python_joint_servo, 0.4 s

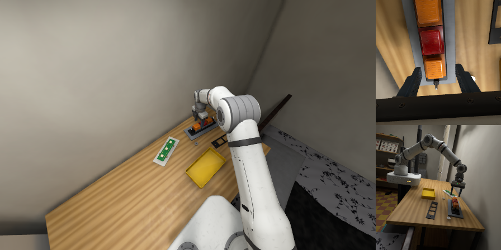R joints -56 54 71 0 56 -112, 437 553 982, 0 -1 -100, -21 -98 1, 59. Torso joints 606. Base. Head 45 50. Camera -22 205 1633, 46 45 -77, 71 -71 0
arm.servo_j([-0.975, 0.937, 1.234, -0.008, 0.983, -1.950])
arm.gripper.move(0.059)
torso.move(0.606)
base.move(0.000, 0.000, 0.000)
head.move(0.783, 0.871)

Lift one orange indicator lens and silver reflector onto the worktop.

arm.servo_j([-0.991, 0.963, 1.202, -0.004, 0.986, -1.936])
